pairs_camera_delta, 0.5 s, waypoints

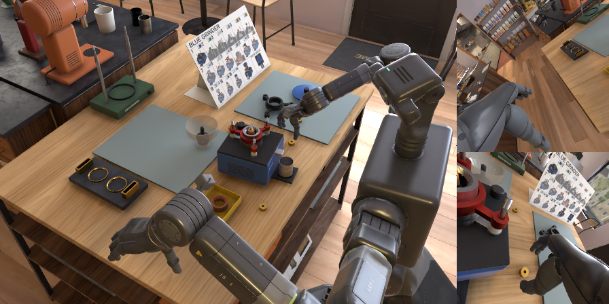R 224 -79 1647, 3 74 68, -51 -57 64, 64, tips 15 7 124, 24 87 125, 7 87 125, -10 40 66, -22 39 60. L -151 204 865, 2 73 68, 90 29 -34, 96, tips 15 12 123, 21 -106 124, 4 -106 125, -13 -107 122, -28 -104 102. Base. Camera 1142, -2 -73 -68

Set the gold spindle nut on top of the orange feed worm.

R: position x=+15 y=+15 z=+28 rotation rx=+0.5 ry=+2.2 rz=+2.0 grip=-1 thumb thumb_x=+0 thumb_y=+0 thumb_z=+0 index index_x=+0 index_y=+0 index_z=+0 middle middle_x=+0 middle_y=+0 middle_z=+0 ring ring_x=+0 ring_y=+0 ring_z=+0 little little_x=+0 little_y=+0 little_z=+0 | L: position x=+0 y=+0 z=+0
